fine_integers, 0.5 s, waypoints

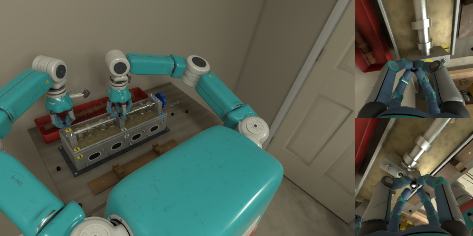R 469 -35 167, 0 0 -100, -99 14 0, 20, tips 0 -17 123, 17 0 123, 0 17 123, -17 0 123. L 530 151 166, 0 0 -100, -84 -54 -1, 9, tips 0 11 123, 11 0 122, 0 -11 123, -11 0 122. Base. Camera -132 300 732, 52 -57 -64, -66 -74 12
46941,-3539,16661,-20547,23744,10,2037,0,-1680,12273,1660,0,12269,0,1697,12307,-1681,0,12271,53026,15084,16567,-27517,15078,-54,888,0,1121,12319,1101,0,12236,0,-1107,12317,-1087,0,12243,0,0,0

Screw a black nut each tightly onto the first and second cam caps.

46917,-3577,16628,-29657,10498,-22,2014,0,-1649,12271,1672,0,12266,0,1664,12307,-1655,0,12275,53000,15075,16493,-16030,26953,-56,0,0,68,11777,-195,0,11511,0,483,11436,272,0,11467,-4,-1,2
